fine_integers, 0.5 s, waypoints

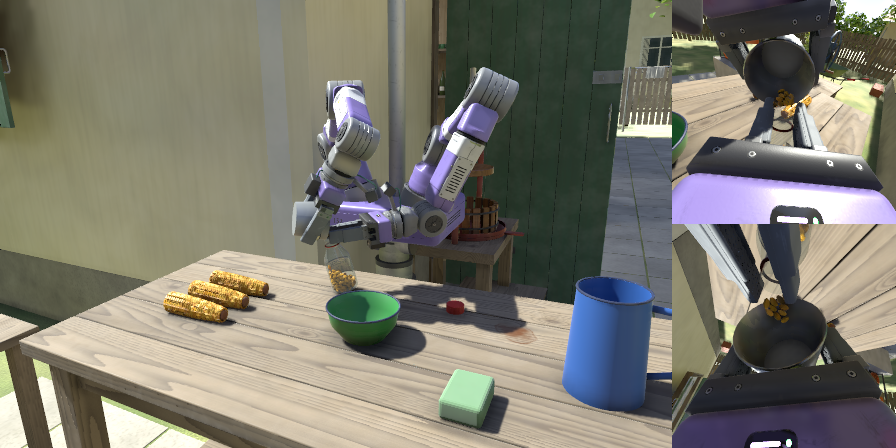R 536 16 964, 7 -54 -84, 76 57 -31, 81. L 494 57 938, 63 -77 -8, -77 -64 0, 29. Camera 1402 572 1252, -84 -47 -27, -48 88 -4
53648,1619,96434,11348,25133,-7016,8146,49399,5675,93798,17737,-8383,16384,2931

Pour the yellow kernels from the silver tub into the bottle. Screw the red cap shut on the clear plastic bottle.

52900,1080,96593,11345,23660,-1018,7204,49413,5684,93803,17651,-8329,16439,2461
